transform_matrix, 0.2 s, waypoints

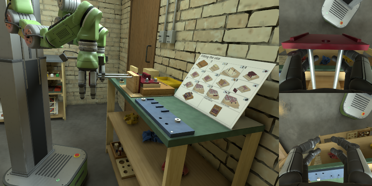R 469 -386 960, -1 1 -100, -35 94 1, 27, tips 18 -22 147, 18 22 147, -18 22 147, -18 -22 147. L 369 -23 927, -2 -1 -100, -48 88 0, 48, tips 18 38 145, 18 -27 144, -18 -27 144, -18 26 144. Base. Camera 717 -942 1153, -11 95 -29, 99 13 8
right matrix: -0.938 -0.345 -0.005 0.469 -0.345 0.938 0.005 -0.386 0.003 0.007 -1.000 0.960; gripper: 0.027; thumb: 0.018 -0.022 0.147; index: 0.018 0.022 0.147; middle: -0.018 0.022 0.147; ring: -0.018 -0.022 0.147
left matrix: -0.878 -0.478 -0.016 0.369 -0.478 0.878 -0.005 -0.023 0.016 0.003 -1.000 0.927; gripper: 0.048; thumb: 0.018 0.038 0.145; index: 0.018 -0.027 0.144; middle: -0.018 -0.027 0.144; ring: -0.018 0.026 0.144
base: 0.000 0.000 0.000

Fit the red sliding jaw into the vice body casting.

right matrix: -0.938 -0.345 -0.005 0.468 -0.345 0.938 0.005 -0.386 0.003 0.006 -1.000 0.961
left matrix: -0.876 -0.482 -0.019 0.370 -0.482 0.876 -0.006 -0.022 0.019 0.004 -1.000 0.931; gripper: 0.034; thumb: 0.018 0.014 0.140; index: 0.018 0.006 0.133; middle: -0.018 0.007 0.132; ring: -0.018 -0.005 0.133
